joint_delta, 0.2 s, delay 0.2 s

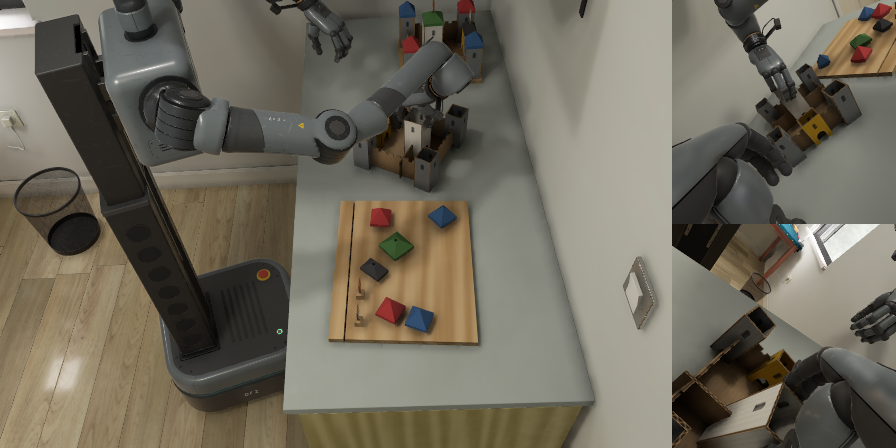R joints 64 24 -46 54 97 -87 -103, 637 -46 125, 18 15 -97, -67 74 -1, 48, tips 16 15 123, 26 79 124, 6 80 125, -14 43 56. L joints 37 96 -50 132 86 -36 1, 488 231 192, 1 0 -100, -67 74 0, 45, tips 17 -16 123, 26 -78 124, 6 -78 124, -15 -78 121. Torso joints 700. Base. Camera 155 -1202 1232, 13 63 -77, 95 -29 -8

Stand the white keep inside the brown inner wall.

R501499500498500499500507t500496500i500503500m500503501r500500500 L500500500500500500500501t500500500i500500500m500500500r500499500 B500500500
